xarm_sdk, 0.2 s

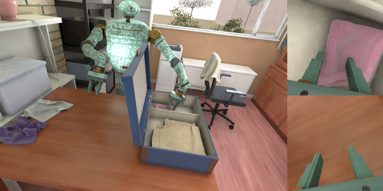R 702 -109 222, 51 -15 -85, -29 -96 0, 47. L 546 413 55, 10 -30 -95, -6 -95 30, 40. Base. Camera 1480 196 709, -85 0 -52, -5 99 9
right.set_servo_cartesian([701.7, -109.3, 221.8, -179.7, -32.3, -16.8])
right.set_gripper_position(361)
left.set_servo_cartesian([546.0, 412.7, 54.6, 162.6, -6.6, -1.7])
left.set_gripper_position(312)
base.move(0.0, 0.0, 0.0)

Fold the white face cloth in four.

right.set_servo_cartesian([701.6, -109.6, 221.9, -179.7, -32.3, -16.8])
left.set_servo_cartesian([546.1, 416.9, 67.0, 163.7, -6.8, -1.9])
left.set_gripper_position(350)
